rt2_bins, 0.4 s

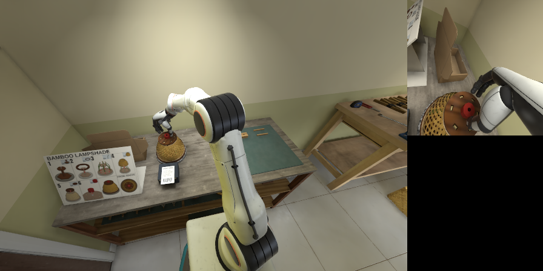R 708 267 201, 0 0 -100, 70 71 0, 63, tips 12 20 177, 33 104 178, 9 105 178, -14 57 94, -30 56 85. Base. Camera 22 140 823, 69 -14 -71, -19 -98 0

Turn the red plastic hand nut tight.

0 122 139 127 128 128 128 149 132 132 127 128 128 128 128 128 128 128 128 128 128 128 128 128 128 128
